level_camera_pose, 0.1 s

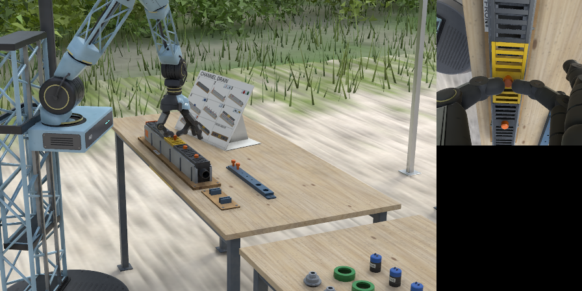R -175 820 2773, 0 100 1, 92 -1 39, 9, tips 0 -19 158, 30 94 177, 0 14 159, -30 95 176. Base. Camera 925, 0 30 96, 100 0 0
R456705943500600501592499539009t500500500i500500500m500500500r500500500 B500500500

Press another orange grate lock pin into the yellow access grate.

R456705943500600501592500539000t500505498m500492496
